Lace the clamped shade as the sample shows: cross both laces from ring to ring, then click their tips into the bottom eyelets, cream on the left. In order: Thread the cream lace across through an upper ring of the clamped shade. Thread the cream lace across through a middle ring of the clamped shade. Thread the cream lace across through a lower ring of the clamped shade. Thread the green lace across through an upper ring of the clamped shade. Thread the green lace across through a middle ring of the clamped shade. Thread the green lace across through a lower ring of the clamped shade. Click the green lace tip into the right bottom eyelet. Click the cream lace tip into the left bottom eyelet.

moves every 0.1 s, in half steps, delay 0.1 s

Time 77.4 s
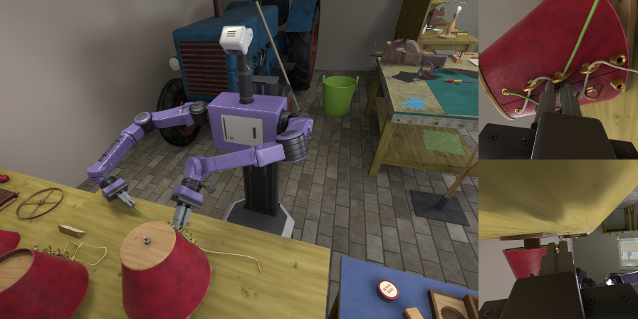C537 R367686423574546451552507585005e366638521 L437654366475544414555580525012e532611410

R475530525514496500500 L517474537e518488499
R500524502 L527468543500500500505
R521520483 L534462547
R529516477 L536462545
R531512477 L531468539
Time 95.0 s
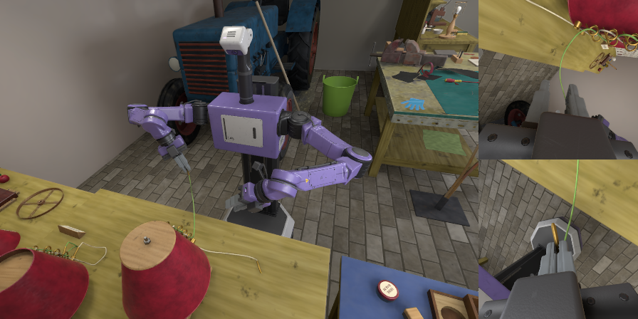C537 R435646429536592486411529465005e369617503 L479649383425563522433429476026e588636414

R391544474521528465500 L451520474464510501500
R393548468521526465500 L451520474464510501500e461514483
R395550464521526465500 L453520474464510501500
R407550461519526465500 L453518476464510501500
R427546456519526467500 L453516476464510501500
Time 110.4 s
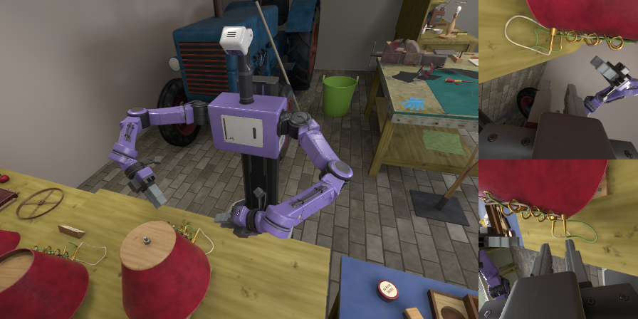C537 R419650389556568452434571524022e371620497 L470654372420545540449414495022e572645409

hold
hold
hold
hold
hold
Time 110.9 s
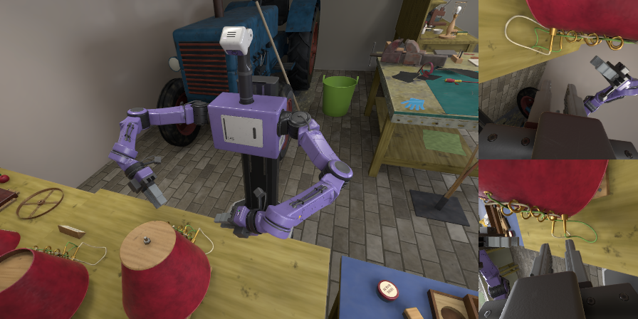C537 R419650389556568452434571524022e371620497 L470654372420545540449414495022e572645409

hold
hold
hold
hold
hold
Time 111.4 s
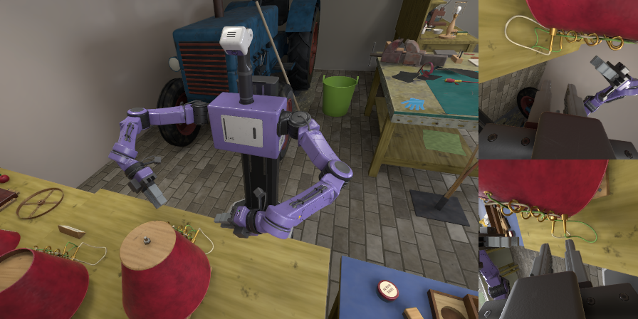C537 R419650389556568452434571524022e371620497 L470654372420545540449414495022e572645409

done
